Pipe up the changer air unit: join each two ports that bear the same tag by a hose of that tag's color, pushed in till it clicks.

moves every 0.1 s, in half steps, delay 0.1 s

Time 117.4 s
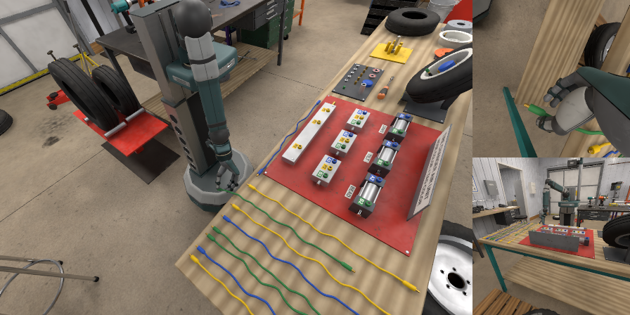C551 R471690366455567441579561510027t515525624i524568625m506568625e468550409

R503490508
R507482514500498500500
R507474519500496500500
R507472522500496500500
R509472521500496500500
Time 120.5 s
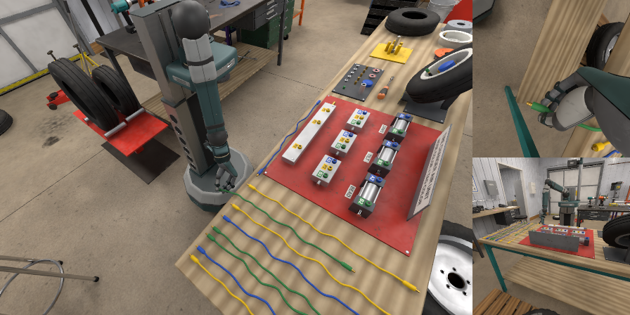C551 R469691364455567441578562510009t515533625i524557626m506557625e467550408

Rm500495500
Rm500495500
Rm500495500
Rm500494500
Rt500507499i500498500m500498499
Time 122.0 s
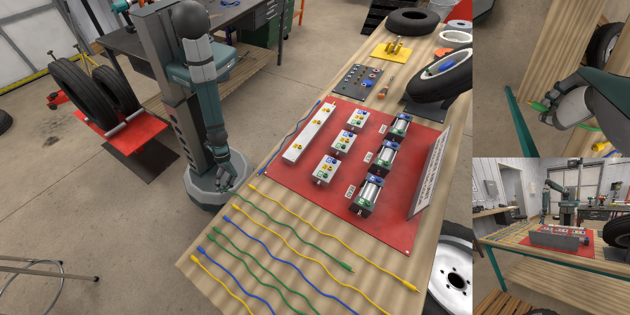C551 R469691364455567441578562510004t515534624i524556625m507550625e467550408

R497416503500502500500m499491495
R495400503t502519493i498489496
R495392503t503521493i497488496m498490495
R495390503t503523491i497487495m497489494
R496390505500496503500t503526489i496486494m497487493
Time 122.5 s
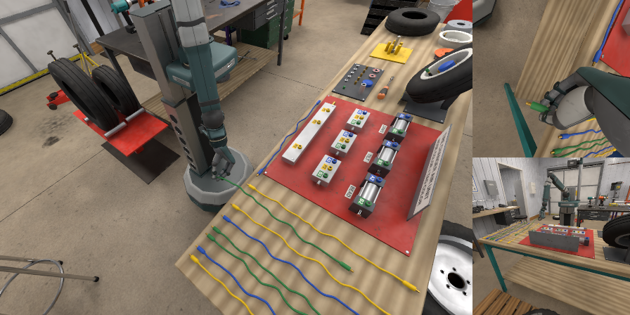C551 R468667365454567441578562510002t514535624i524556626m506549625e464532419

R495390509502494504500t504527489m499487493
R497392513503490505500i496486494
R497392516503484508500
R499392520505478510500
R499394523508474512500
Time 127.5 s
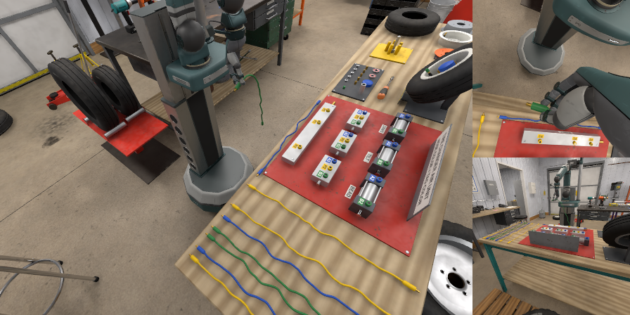C551 R497604417528574439473567569000t513536624i524556626m506547625e442502489

R583544468481536467500
R582524457484546463500
R580510450488550458500
R577502447491550458500
R574498448495548456500
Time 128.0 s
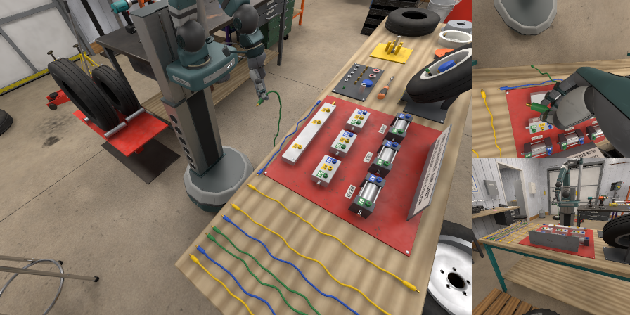C551 R517612406522557421520577560000t513536624i524556626m506547625e453502477

R574498448497546455500
R572498446499546452500
R571500445500544450500
R571504442502542449500
R573514439505540449500
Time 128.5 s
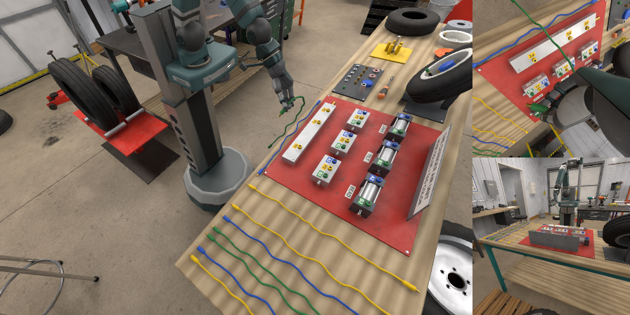C551 R534612392509550414570559541000t513536624i524556626m506546624e464505467

R576524436507538448500
R576540436509534450500
R573554436509530455500
R568566440510524461500
R562574443510520467500
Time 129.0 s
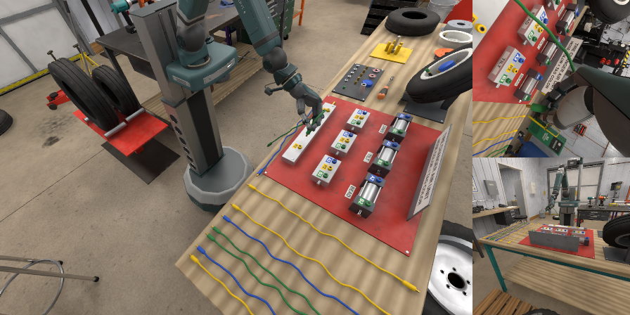C551 R553623375504555416596521518000t513536624i524556626m506546624e481515452

R557578446509518471500
R554580449509516474500
R545578457507512480500
R533572468505508485500
R521562481502504491500
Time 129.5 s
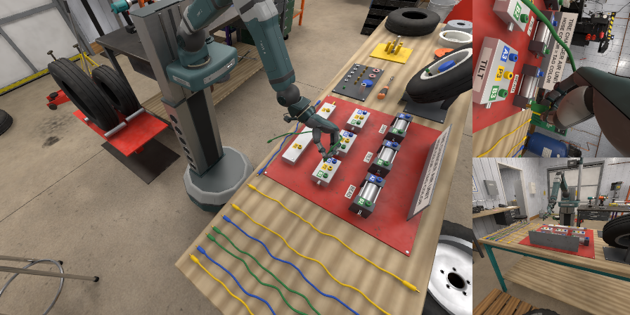C551 R566643363505560420600498506000t513536624i524556626m506546624e497535436

R513554490
R507542495
R503528497
R501512498
hold
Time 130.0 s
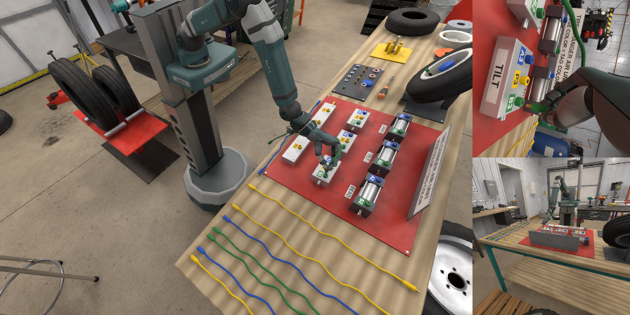C551 R569655361506561421600496504000t513536624i524556626m506546624e502546431

hold
R500500500
hold
hold
hold
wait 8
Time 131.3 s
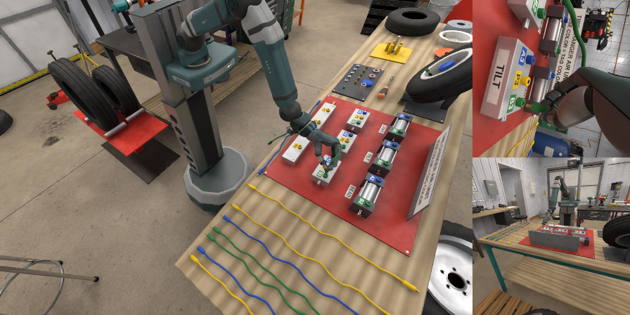C551 R569655361506561421600496504000t513536624i524556626m506546624e502547431

hold
R500502500501502493500
R501504498502504489500
R500504497502504491500
R500504497502502494500
R500504500
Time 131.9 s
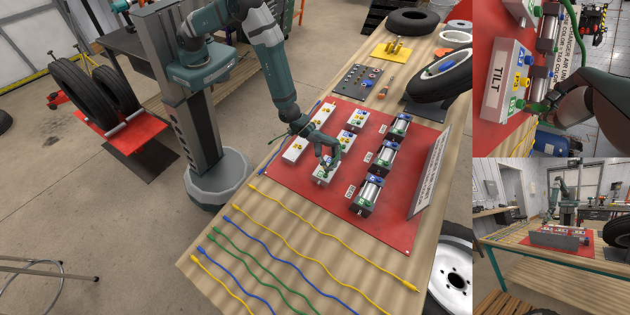C551 R569655361508561421599490502000t513536624i524555626m506546624e503548431

R500506500
R500510500500500500500
R498512499
hold
R500502500
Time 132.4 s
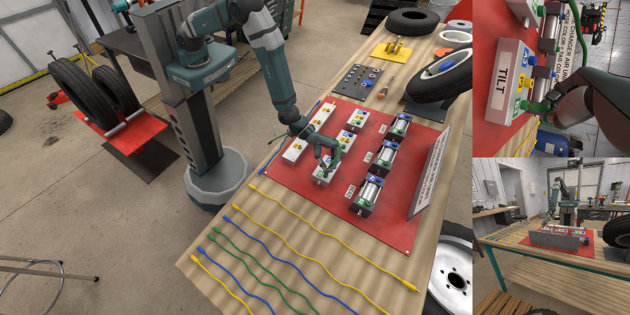C551 R569658361508561421599489501000t513536624i524555626m506546624e503550430

hold
hold
R500504500
R500510500t506528488i497485494m499489493
R500518500
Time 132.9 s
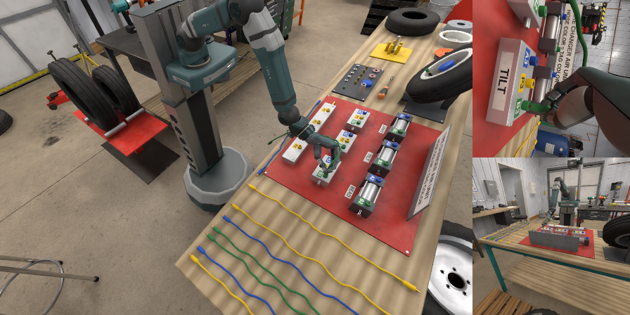C551 R569658361508561421599489501000t513536624i524555626m506546624e503550430

R500522500
R499526502t506528488
R499532502
R499534502
R499532504
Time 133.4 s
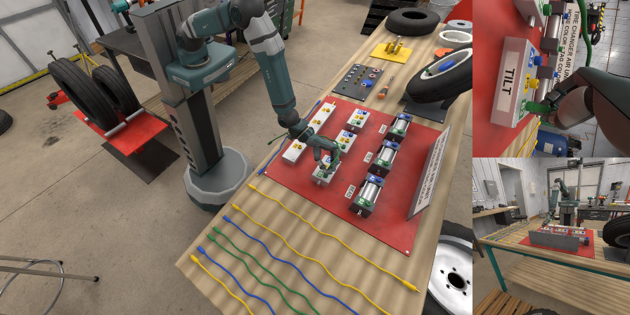C551 R570661360509560421599488501000t509537623i524554625m506546624e504553429

Ri497486494
hold
R498522509
hold
hold
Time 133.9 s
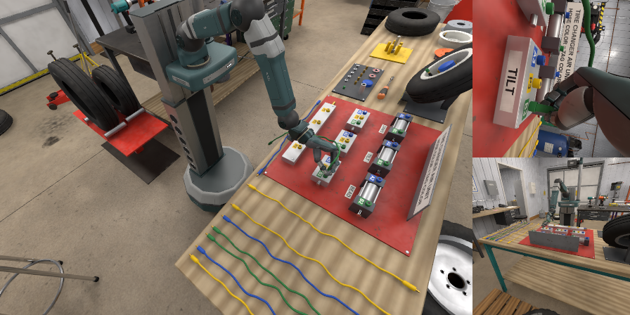C551 R570662360509560421599487501000t506539622i524553625m506545623e505554428

hold
R498514509t511524491m499490495
R498506509t511523491i497488495m499490495
R498500509t511522492m499491495
R497496510
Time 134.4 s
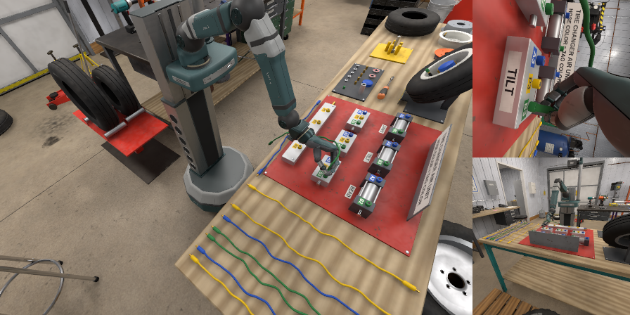C551 R570661360508561421599488501000t506538623i523553625m505545624e504553429

R496496507t510522492i498488495
hold
hold
R496500507t509519493i498490496m499493495
Rt508509497i499499498m500503498
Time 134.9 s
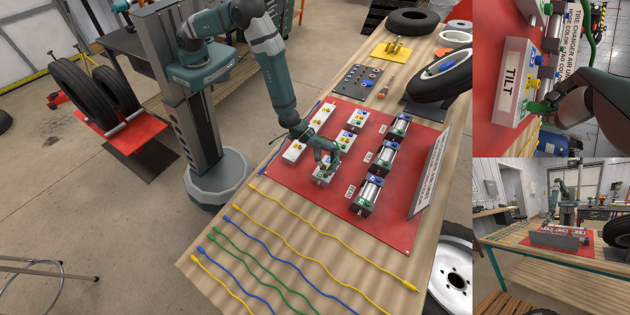C551 R570661360508561421599489501000t508537623i524554626m506547625e504553429

Rt507496500i500508499m501515500
Rt507491501i500511500m500518501
Rt508491501i500511500m501517501
Rt505493500i499506500m501512500
Rt501498500i499502500
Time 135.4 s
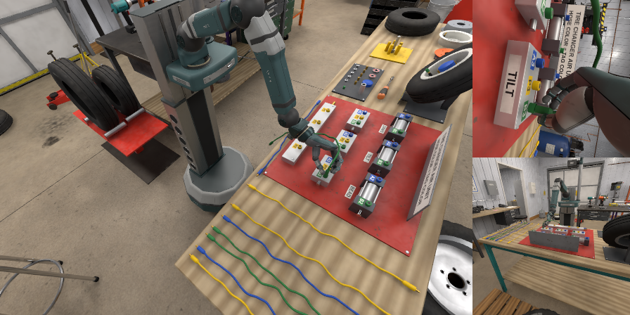C551 R569661361508561421599489502021t516529624i524565625m506565625e504552429

Rt499500500m501504500
hold
Rt499501500i500499500m501500500
R498494506t499498500i500502500m501502500
R497484516500498500500m500501500
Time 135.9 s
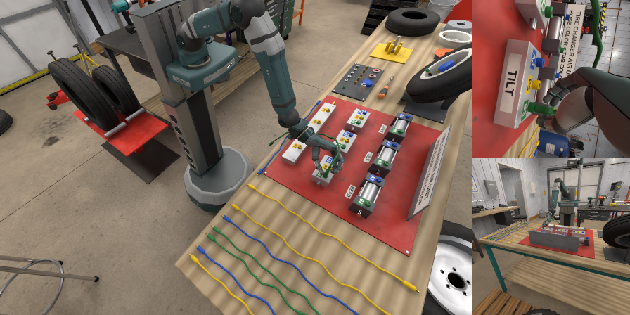C551 R569661361508561421599489501025t515528624i524566625m507570625e504552429

R492470530500496500500t500498500
R483456544m499499500
R470438548
R454424545
R442422543500500503500m500499501
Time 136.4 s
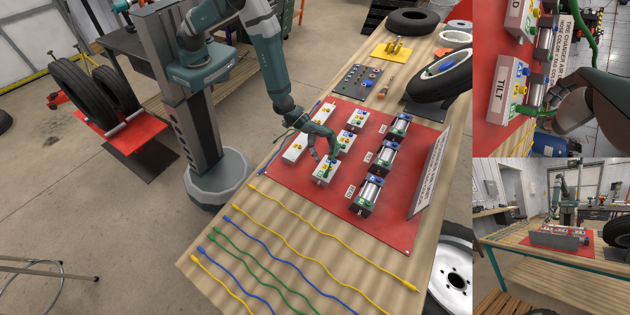C551 R565650370510561422599489504028t515526624i524568625m507570625e501542434

R436424547502500504500m500499501
R434438559506500508500m500498500
R434462570511498515500
R439490580516494521500
R448514588518492526500
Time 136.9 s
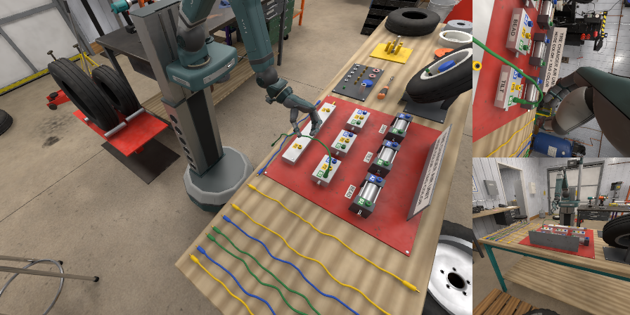C551 R549635386506566425600496505027t515526624i524568625m507568625e488521446

R454532590521488528500
R458542588521488531500
R460546590521486531500
R462546591521486531500
R464546591521484531500
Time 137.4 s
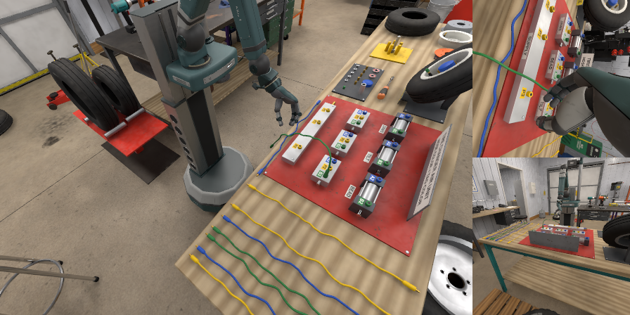C551 R537645410495578437597520517027t515526624i524568625m507568625e484515455

R464546591519482533500
R466550589518482531500
R466556589516482527500
R468564580510482519500
R474572567503484508500
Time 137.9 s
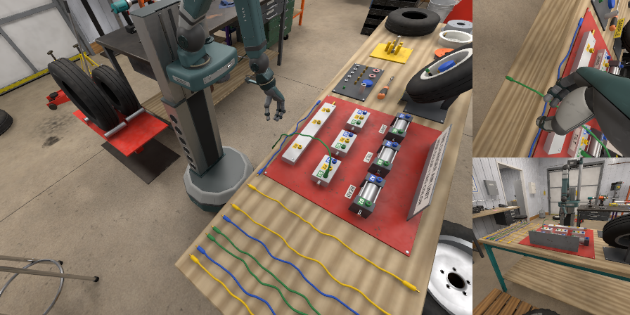C551 R527658433483583448584540536027t515526624i524568625m507568625e489516459

R480580554498486499500
R486584538495490488500
R490586523490496478500
R494588513488498471500
R498586506486500467500
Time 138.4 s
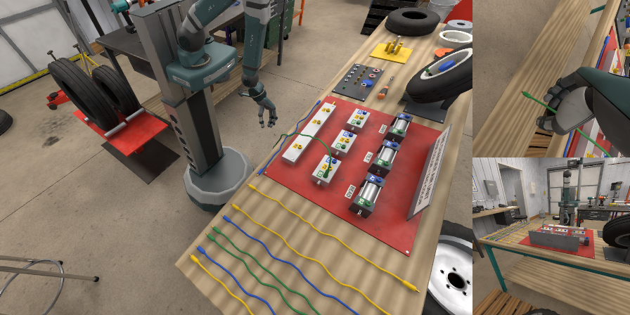C551 R522680443495582443584535542027t515526624i524568625m507568625e508534455

R497580503488500468500
R497566503488500474500
R497546503492500482500
R499528502495500488500
hold
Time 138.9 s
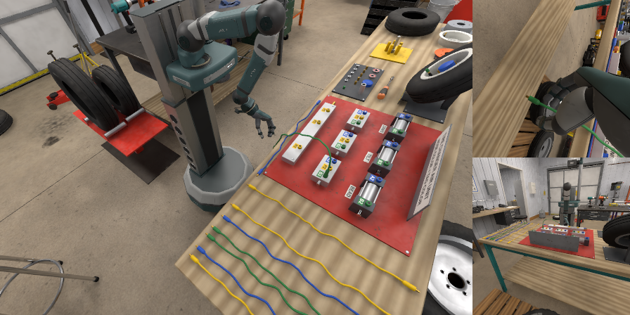C551 R522697443512575435590519540027t515526624i524568625m507568625e523566449

hold
hold
hold
R508510499501502498500
R520522498502504494500
R531534498505506491500
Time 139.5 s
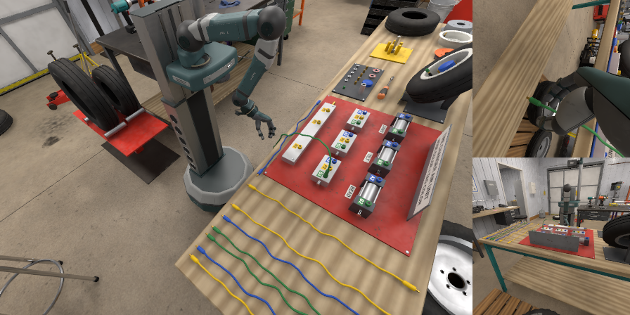C551 R524699443514575435591517539027t515526624i524568625m507568625e524570449

R538540499506506490500
R538540493506508490500
R533534486505508491500
R523524480502508494500
R514514478501506498500
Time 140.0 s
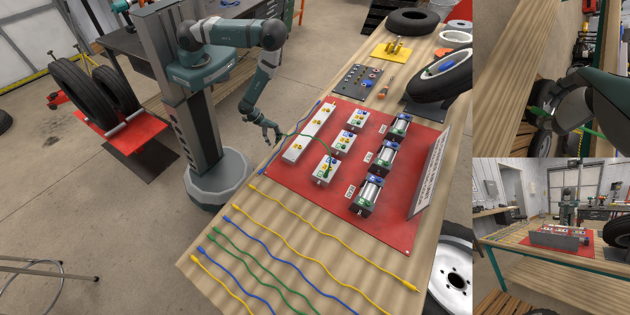C551 R533708441516577438594507533027t515526624i524568625m507568625e526579450

R507506482500504500500
R505502485
R501502493500502500500
hold
R500500500
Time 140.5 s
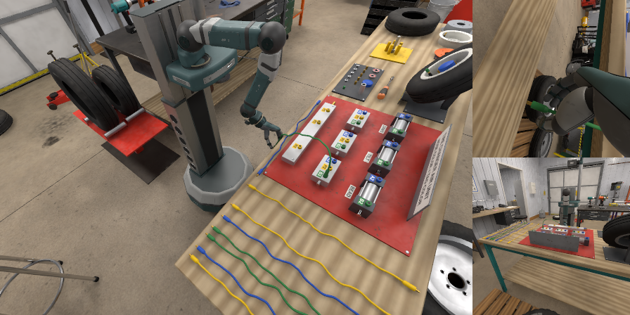C551 R534710437514577438595507530027t515526624i524568625m507568625e525581447

Rt500504500i500496500m500495500
hold
Rt500504500i500496500m500495500
Rt500504500i500496500m500495500
Ri500496500m500495500
Rt500503500i500496500m500495500
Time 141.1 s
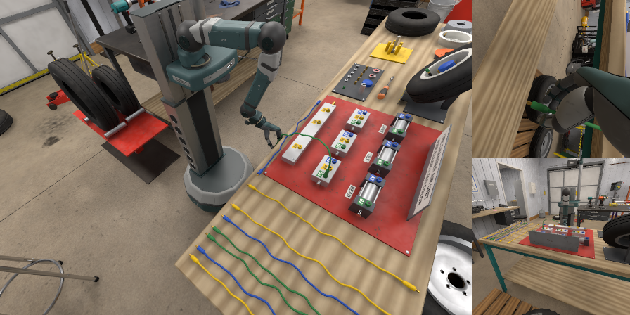C551 R534710437514577438595507530017t515530624i524563625m507562625e525581447

Rt500504500i500496500m500495500
Ri500496500m500495500
Rt500504500i500495500m500495500
Rt500499500i500501500m500495500
Rt500506499i499497499m500497499
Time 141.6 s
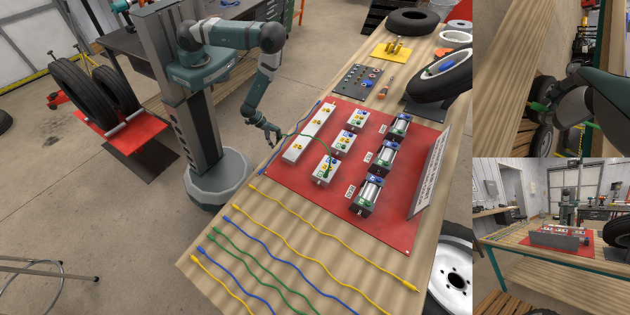C551 R534710437514577438595507530007t515534625i524558626m507554625e525581447

Rt501514496i499493498m499495497
Rt501516495i499492497m499494496
Rt501512496i499493498m499495497
hold
hold
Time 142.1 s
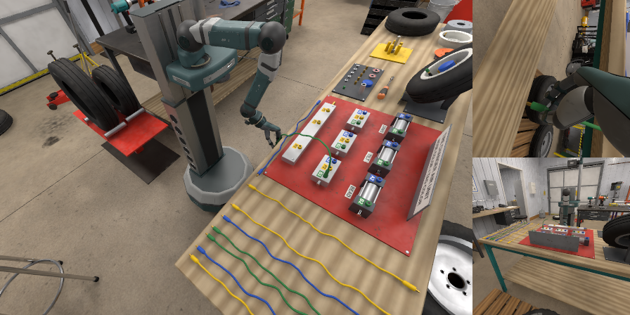C551 R534710437514577438595507530004t514536624i524557625m506552625e525581447

R500474500502500504500t502514495i498492497m500494497
R500444500505500510500t502515495
R499414502507500514500t502516495i498491497
R499396502508500518500
R497386500510500522500t502517494m499493497
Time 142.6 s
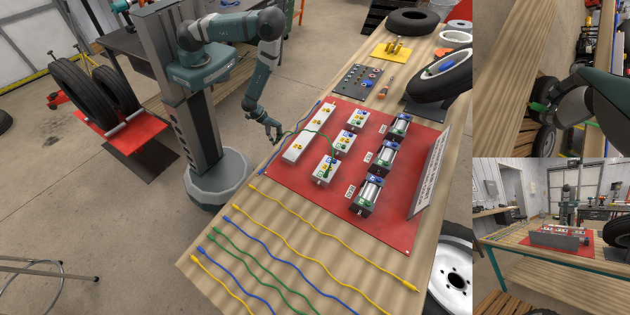C551 R534700437510579440594512531004t514536624i524557625m507552625e523567448

R497384500510500522500t503520493i498490496m499492496
R497384500509500521500t503521492i498489496m499491496
R498384499509500521500
R504384493507500516500t503521492m499491495
R510386488502500510500i498488496
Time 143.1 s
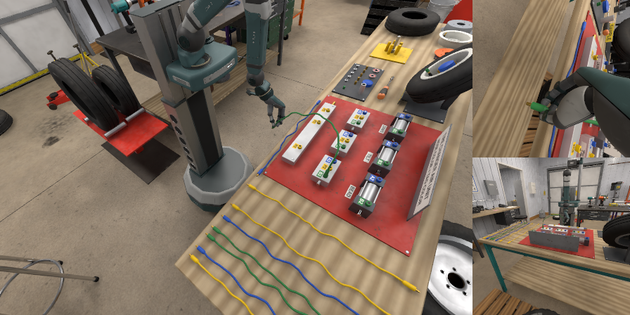C551 R533670438495584447591526533003t515536624i524557626m507551625e504528457

R518390479497498500500
R525394468492498493500
R532402459487498484500
R539408454483498477500
R544414448480498475500
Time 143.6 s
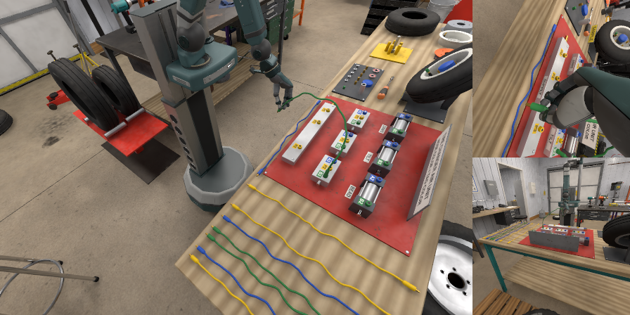C551 R538641432497582443591526533003t514536624i524556626m507551625e480510467

R548418444478498476500
R552424439478500476500
R556428438480500477500
R563436436483502480500
R569444432485502484500
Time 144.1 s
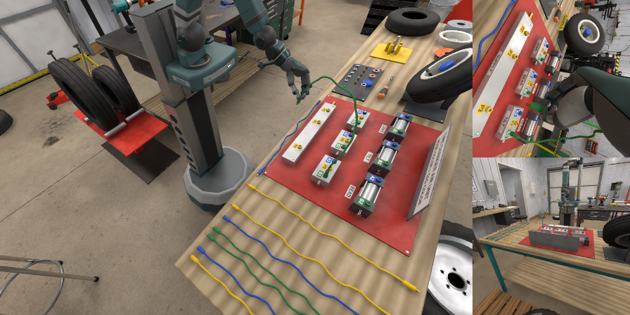C551 R552619417514569429594512531003t514536624i524556626m507551625e472507469

R571452429488502487500
R573456428491504489500
R575462428495504490500
R578468427494504492500
R584476427495504493500
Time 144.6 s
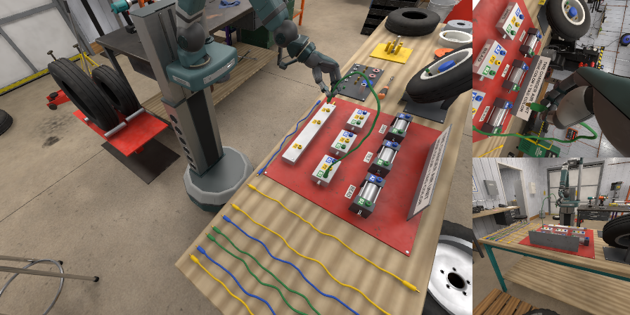C551 R571606399519561423596504527003t514536624i524556626m507551625e479510463

R585486428495502493500
R589500434497502495500
R591516441497500495500
R591536446
R589554455
